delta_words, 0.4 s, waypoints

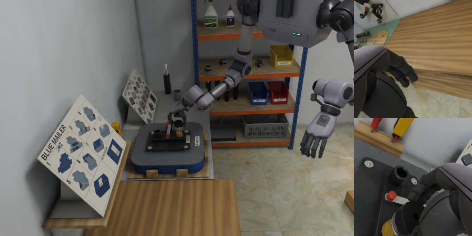R -63 938 1461, 1 100 0, -92 0 40, 55, tips 15 12 124, 24 81 125, 5 82 125, -11 40 65, -27 37 59. L 439 726 914, 0 100 0, 74 0 67, 60, tips 15 -9 125, 24 -85 126, 5 -85 125, -14 -85 122, -36 -85 110. Base. Camera 1143, -4 52 85, 100 7 0

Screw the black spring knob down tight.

R right 3 up 1 near 1 tipnear 1 ccw 51 open 1t500499500i500500500m500500499r500500501l500500499 L right 0 tipaway 0 close 1t500500500i500500500m500500500r500500500l500500500 B500500500
